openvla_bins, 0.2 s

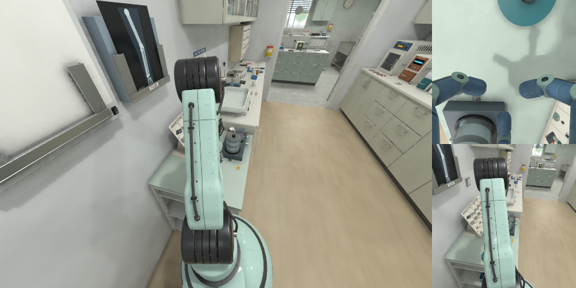R -9 85 864, 0 69 72, -72 -49 48, 41, tips 0 -31 134, 24 14 132, -24 14 131. Base. Head -89 41. Camera 775, 0 -75 -66

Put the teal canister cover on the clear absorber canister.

118 146 123 124 128 128 80 128 128 128 128 128 128 128 128 128 128 128 128 128 128
